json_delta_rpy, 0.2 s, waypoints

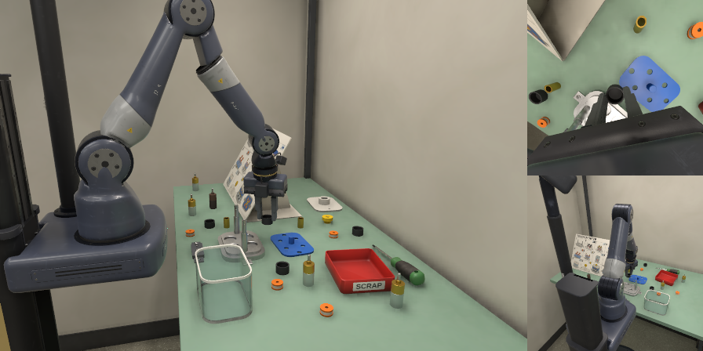R 450 88 892, 7 13 -99, 87 -50 0, 31. Base. Camera 213 -858 1276, 23 94 -27, 97 -23 0

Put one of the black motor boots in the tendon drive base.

{"arm": {"position": {"x": -41.9, "y": -27.6, "z": 3.5}, "rotation": {"roll": -0.3, "pitch": 0.2, "yaw": 0.0}, "grip": 0.00}, "base": {"forward": 0.1, "left": 0.1, "turn_left": 0.0}}
